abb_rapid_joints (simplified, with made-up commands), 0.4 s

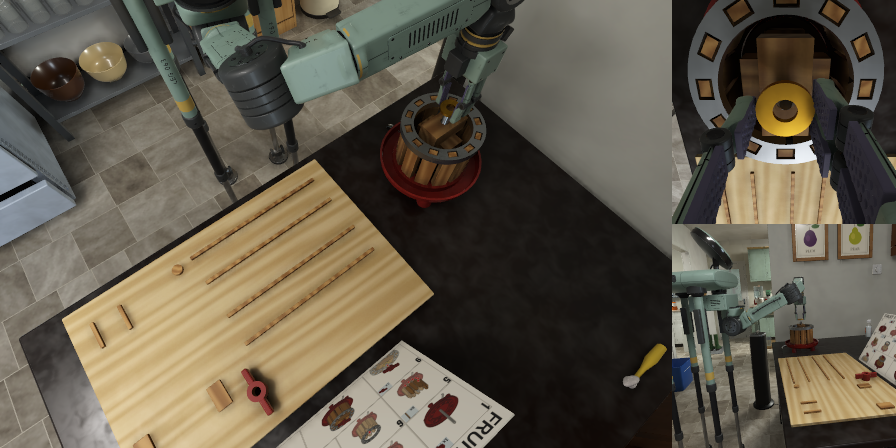R joints 9 115 -78 93 -65 99 -11, 591 339 994, 0 1 -100, 98 17 0, 39. Torso joints 591. Base. Camera 938 -102 1551, -36 19 -91, 46 89 0
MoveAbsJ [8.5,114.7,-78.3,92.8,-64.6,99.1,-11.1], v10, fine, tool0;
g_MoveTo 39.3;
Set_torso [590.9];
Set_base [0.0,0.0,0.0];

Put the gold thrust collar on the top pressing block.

MoveAbsJ [9.1,114.1,-78.8,93.6,-65.1,98.4,-11.1], v30, fine, tool0;
g_MoveTo 30.1;
Set_base [-0.1,0.1,0.0];
